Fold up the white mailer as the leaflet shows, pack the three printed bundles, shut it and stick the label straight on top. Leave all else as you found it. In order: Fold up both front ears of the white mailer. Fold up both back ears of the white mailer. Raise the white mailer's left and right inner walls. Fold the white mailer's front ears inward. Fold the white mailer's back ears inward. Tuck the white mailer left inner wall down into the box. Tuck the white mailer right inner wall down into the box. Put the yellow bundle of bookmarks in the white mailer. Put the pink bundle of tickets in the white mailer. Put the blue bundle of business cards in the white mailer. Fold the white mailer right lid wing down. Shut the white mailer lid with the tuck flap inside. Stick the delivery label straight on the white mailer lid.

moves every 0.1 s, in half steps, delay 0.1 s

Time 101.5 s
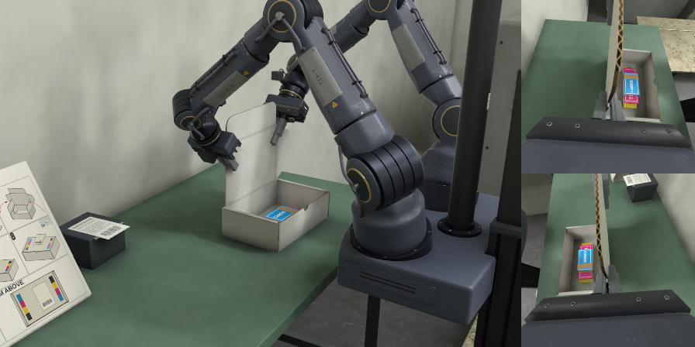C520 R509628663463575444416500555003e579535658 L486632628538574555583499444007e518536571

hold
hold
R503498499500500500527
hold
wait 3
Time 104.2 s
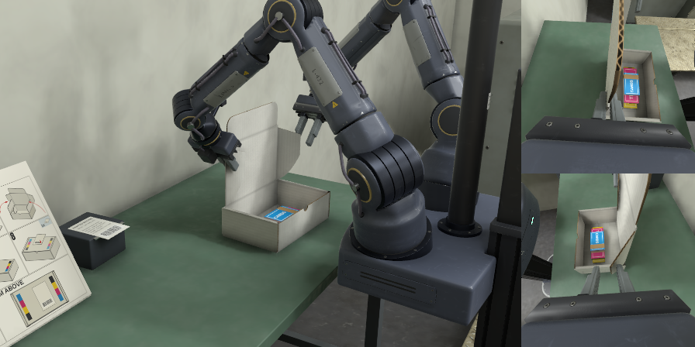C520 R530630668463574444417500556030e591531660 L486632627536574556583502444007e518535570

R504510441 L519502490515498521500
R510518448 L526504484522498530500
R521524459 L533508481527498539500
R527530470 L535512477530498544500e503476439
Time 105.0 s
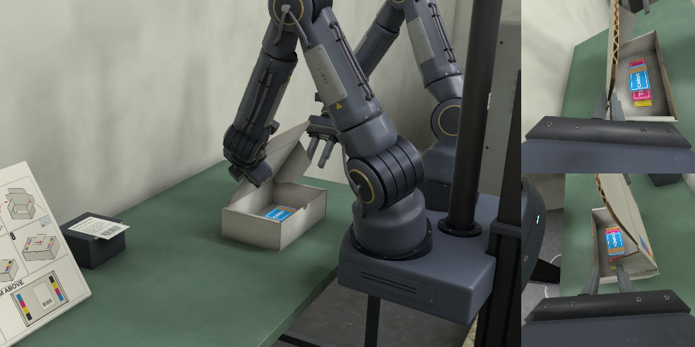C520 R538642653463574444417500555030e591531661 L498637620500559581566560456006e519529555

R535508494504500501500 L523526486525500540500
R556456510506500502500 L518526488523500535500
R558420506520502510500 L511518489516500526500
R542412482538504517500 L504508495507500514500
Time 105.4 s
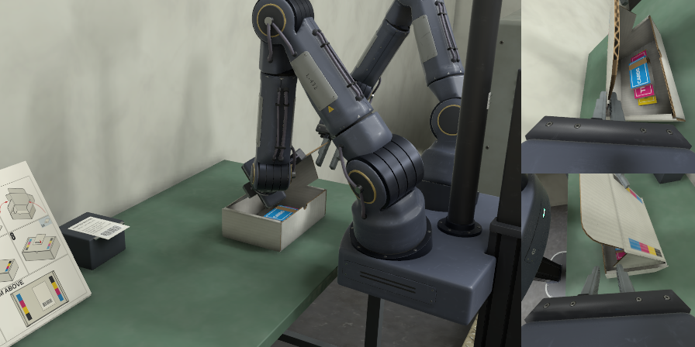C520 R547636654460576449417494556030e604526656 L502642617487544589549581467006e511538565

R516420450546504520500
R490436429542502519500
R463458414529502514500
R445482407512502507500
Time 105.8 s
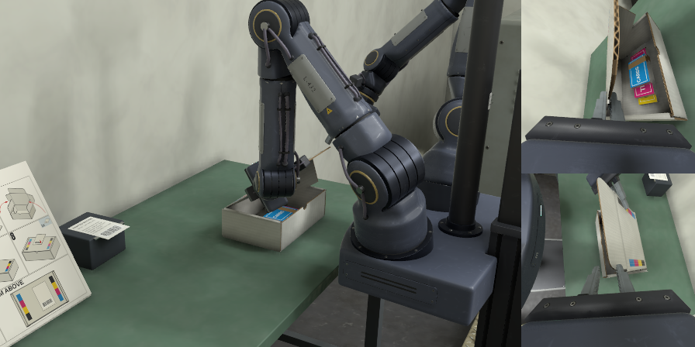C520 R546623641449582474421467552030e631521643 L502642617486543589548582468006e510539566

R435496399
R433502398
R433502398
R434502396
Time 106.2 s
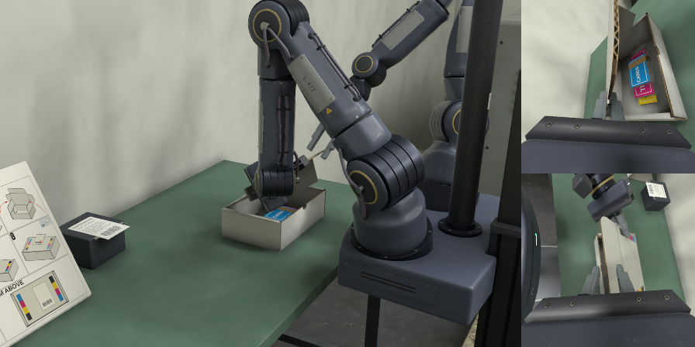C520 R532623619448582475422466552030e617519642 L502642617486543589548582467006e511538566

R451506418
R483516452
R507520481
R516518493
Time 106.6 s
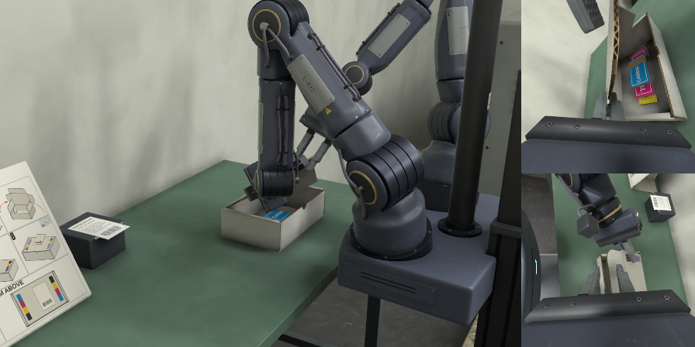C520 R526625608448581475422466552030e606519637 L502642617486543589548582468006e511538566

R516518493
R516522491
R514530491
R514536493
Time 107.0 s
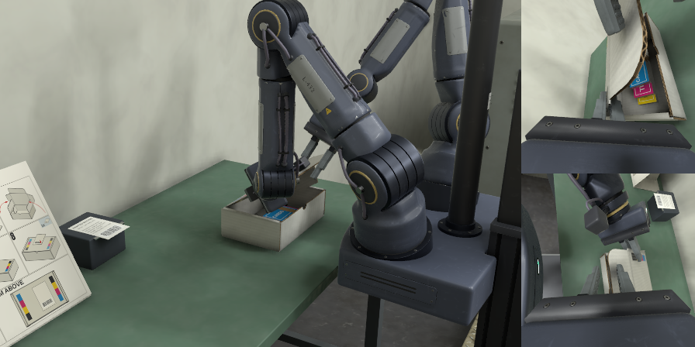C520 R529631606447581475422465552030e603520639 L502642617486544589547582467006e510539566

R508544497
R502550501
R495550507
R487546510
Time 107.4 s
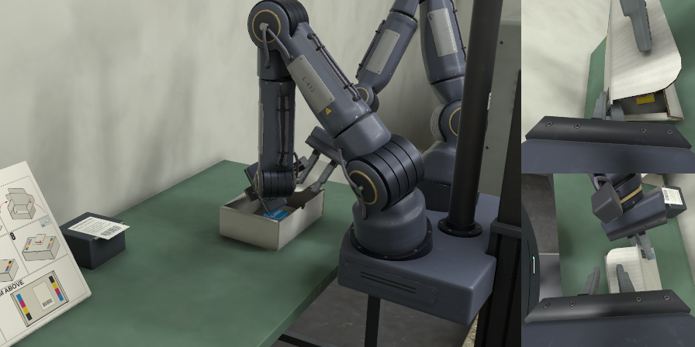C520 R528640607447581475422465552030e592524647 L502642617486543589547582467006e510539566

R481540514
R478534517
R477530519
R480524518 L505498498504500500500
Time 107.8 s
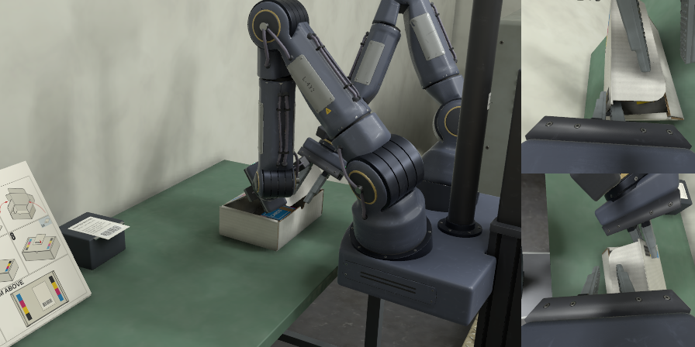C520 R524645609447581474422465552030e583530652 L501642617485543589547582468006e511539566

R484522513 L508502497507502505500
R493524508 L509506493509502510500
R499524504 L512510492510502513500
R502524501 L512514492511502515500
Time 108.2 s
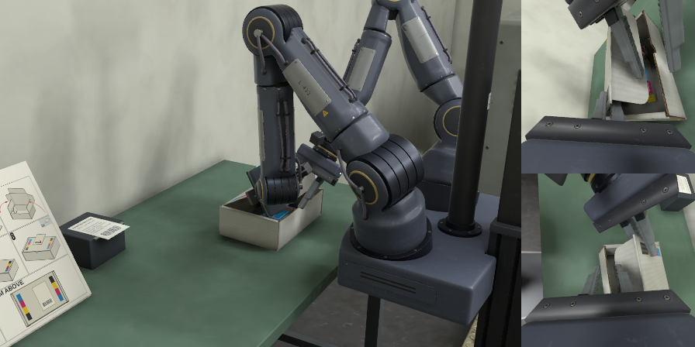C520 R522649611448581474422466552029e579534655 L502644617482537591541587472006e506544570

R506522496 L512518492514502519500
R512518492 L512520492515502521500
R518490488 L511518494512502518500
R526444484
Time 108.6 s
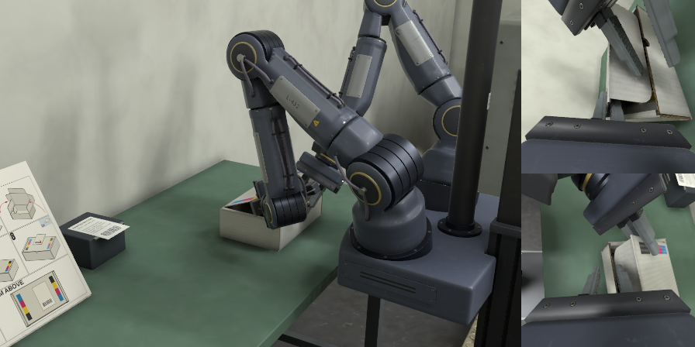C520 R525652609448582474421467552029e576536656 L503647616478526594528594481006e499558576

R519420501
R504426532
R483452569
R475480595
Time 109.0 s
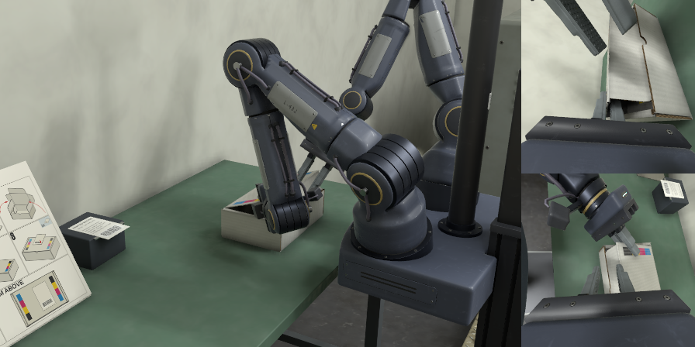C520 R525638615448581475422466552030e595526652 L504648615479525594527594481006e498559577

R473498605
R472502607
R483508581
R497520533
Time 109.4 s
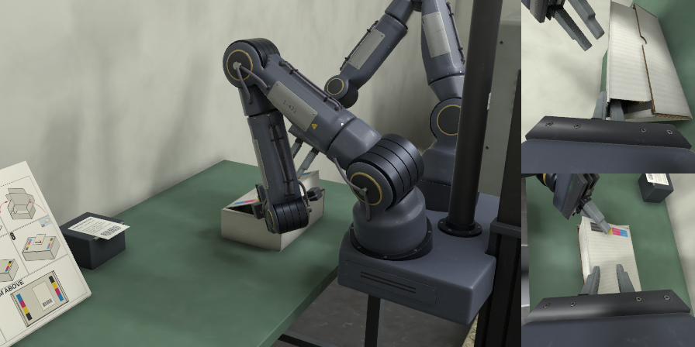C520 R520638636448581474422466552030e599530662 L504648615479525594527594481006e498559577

R506520502
hold
R503504497
hold
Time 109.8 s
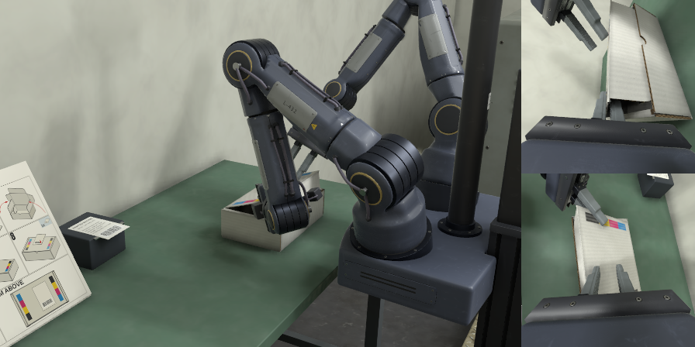C520 R520641637448581474422466552029e598532665 L504648615479525594527594481006e498559577

hold
R495502502500492500500 L500498500502500501518
R489504506500484500500
R489504506502486501500
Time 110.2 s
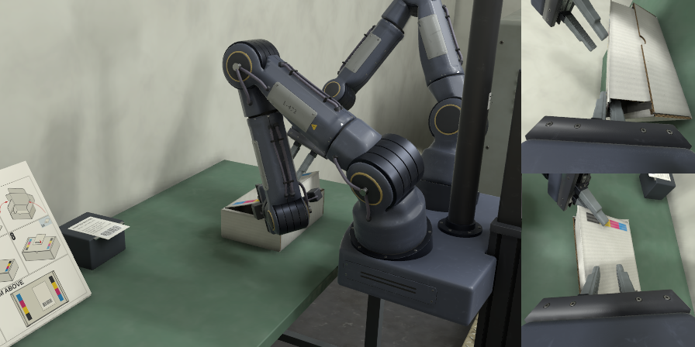C520 R519641638450581470418466546030e598533667 L504648616478525594526595481006e498560577

L501496496501500498500
L497496486
R500502500 L490496472
L477498454
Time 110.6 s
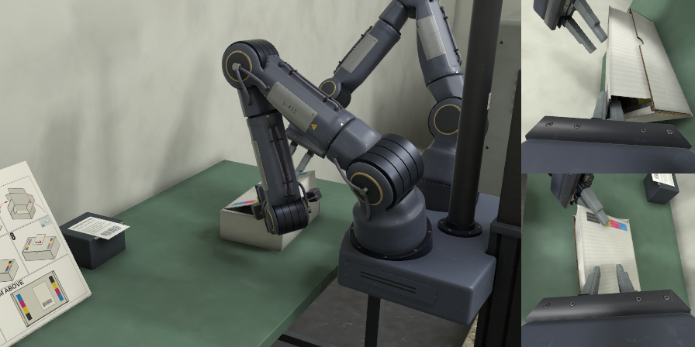C520 R518641637450581470418466545029e597534667 L503648614479525594527594481006e497560576

L469490442499500502500
L467456444491504507500e525430454
R503502499 L467426454477510514500e581366444
R506510496 L461438469455518525500e624350448
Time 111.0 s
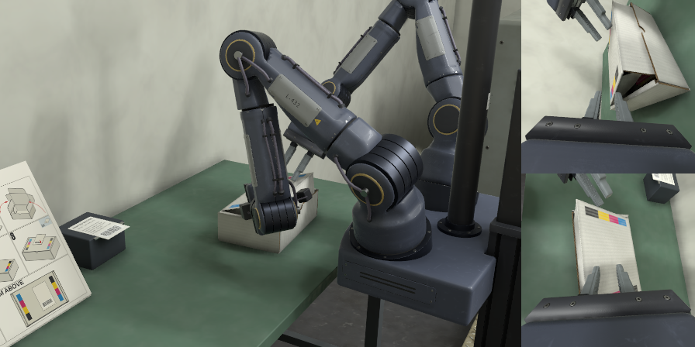C520 R518642638450581470418466545029e597534667 L496640603481531593521594473024e503546566

R509522495 L449470477436524535500
R509530493 L438492482426528539500
R509532495 L436500483425528541500e603448500
R509530495 L434500482426528544500e586474528
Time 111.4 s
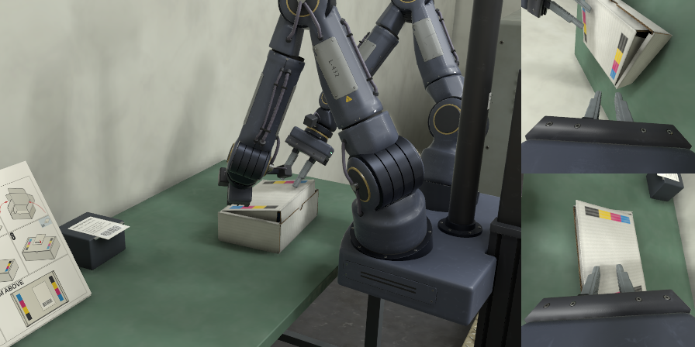C520 R520647637450581470418465545029e594538671 L484637598484568571488570430024e528526560

R506526496 L431496483426530544500e577494556
R505520498 L431496483428534545500e565514580
R503514499 L431496483433540544500e549530593
R503508499 L429498484437550544500e527536582
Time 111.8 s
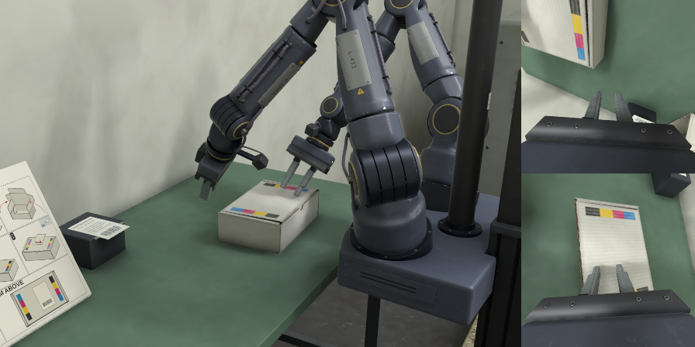C520 R521652636450581470418466545029e592541674 L469636595470589535453518414024e541528575

L432502488445556540500e501534556
R501486498 L433504490454566535500e475522525
R500472504497500497500 L436506494460572531500e455510495
R499470536484500485500 L436506494463576528500e441504474
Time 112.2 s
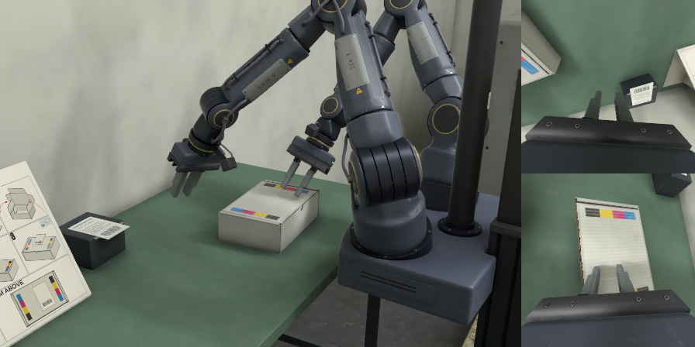C520 R521650637450581470417467545030e593539673 L454636593458589519419474447024e537532581

R497478572472500474500 L436508494465576527500e433502463
R498482596463498468500 L435508496465578527500
R499482594463498468500 L439510495465576527500
R500478592464498466500 L444524495466570525500
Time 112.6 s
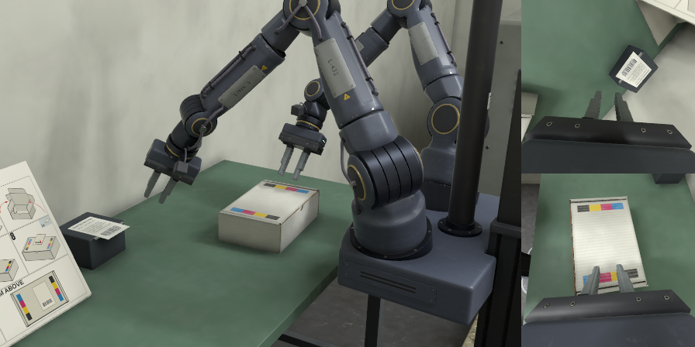C520 R520645655468581450413496549030e594543677 L440639592453586522413451506024e523533571

R502478587465498469500 L452536496472562521500
R503488553478498480500 L473526498484538513500
R503496519 L490508498
hold
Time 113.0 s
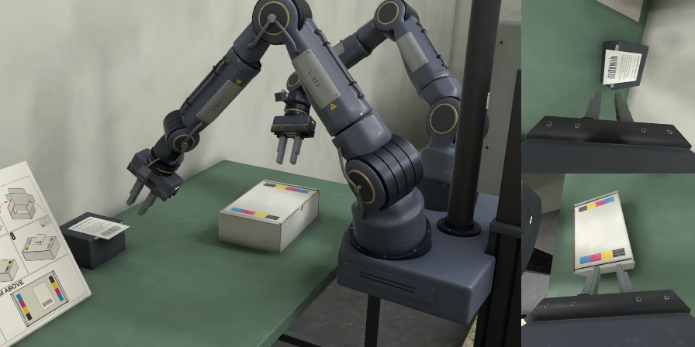C520 R520643667481575437414518547030e589550681 L433644592451584525425445538024e512536563

hold
hold
hold
R500498496 L503500499
hold
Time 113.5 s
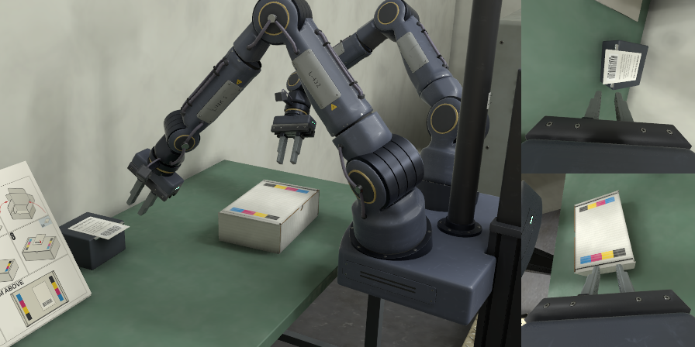C520 R520643667481575437414517547030e589550681 L433644592451584525425445537024e512536564

hold
L501500498
hold
hold
L484516476
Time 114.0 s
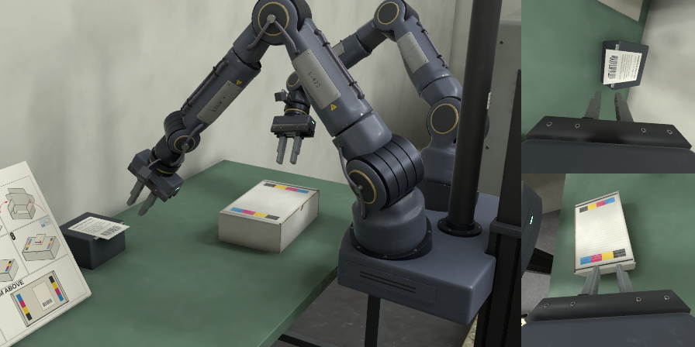C520 R519643667481575437414517547030e589550681 L433644592451584525425445537024e512536563

L465532454500502500500
L460538456
L467536474
L477528493
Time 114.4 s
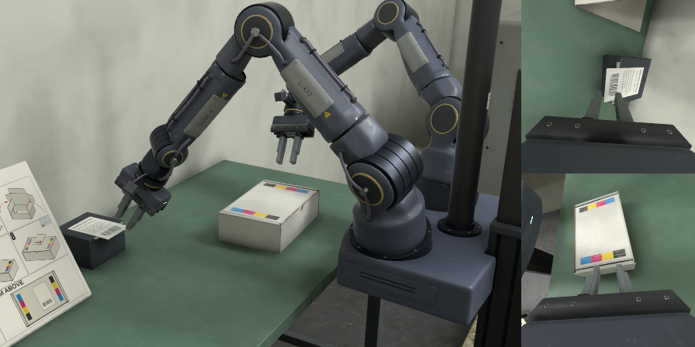C520 R519643667481575437414517547030e589550681 L426652584452584525425445538024e502542556

L485520500
L489514506
L490508504
L491504505e498510521
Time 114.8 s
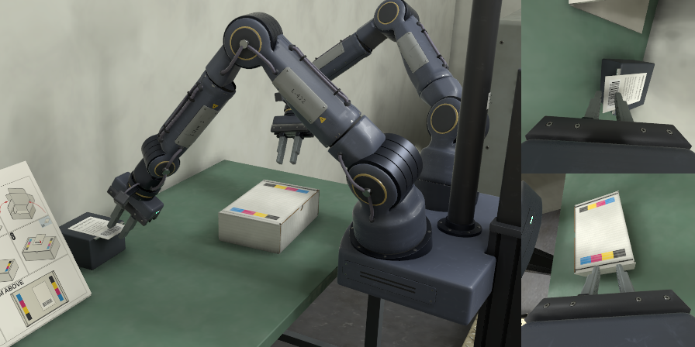C520 R519643667481575437414517547030e589550681 L422656585452584525425445538024e499545556

L494500504e500508522
Le501504513
hold
hold
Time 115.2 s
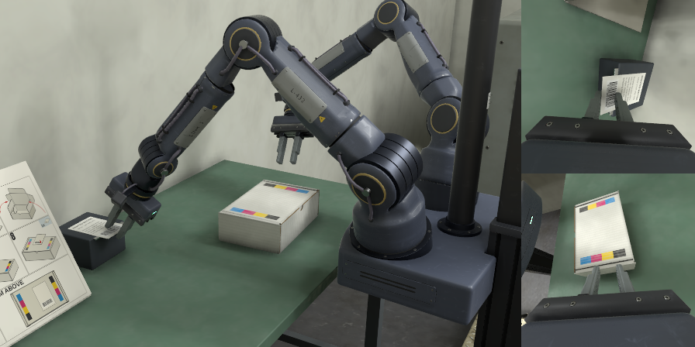C520 R519643667481575437414517547030e589550681 L422656586451584525425445538024e499546559

hold
L501498498e496502490
Le491502479
Le491502479
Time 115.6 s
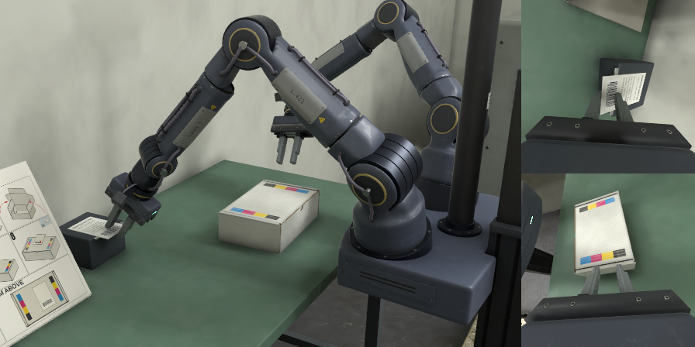C520 R519643667481575437414517547030e589550681 L422656586451584525425445538024e498546557

Le492502482
Le491504484
Le493502484
Le493504486
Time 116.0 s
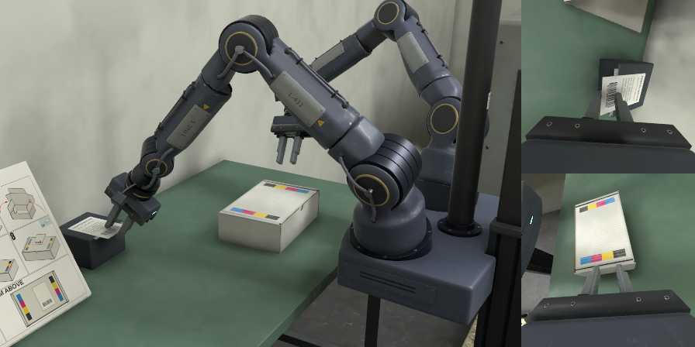C520 R519643667481575437414517547030e589550681 L422656586451584525425445538024e497546553

Le493504486
Le493504486
Le493504486
Le494504487
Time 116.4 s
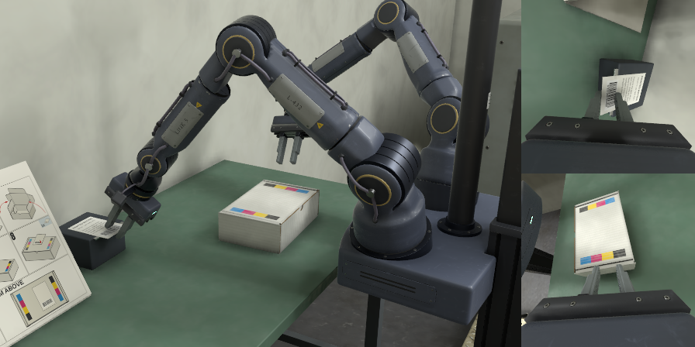C520 R519643667481575437414517547030e589550681 L422656586451584525425445538024e496546549

Le494504487
Le493506484
Le491506484
Le492506482
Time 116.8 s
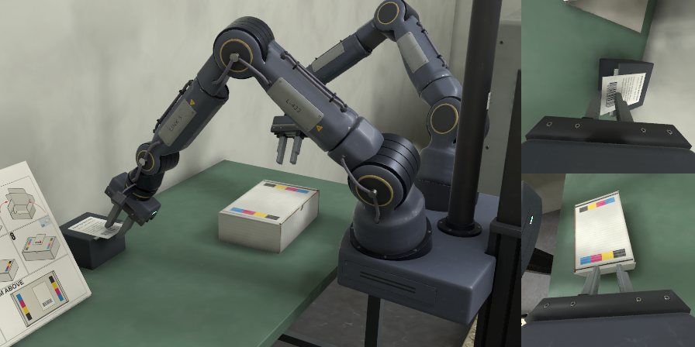C520 R519643667481575437414517547030e589550681 L422656586451584525425445538024e495547546

L502498501500500500476e492506482
L500496500e495504485
L497490501e497502490
L497484501e501498492
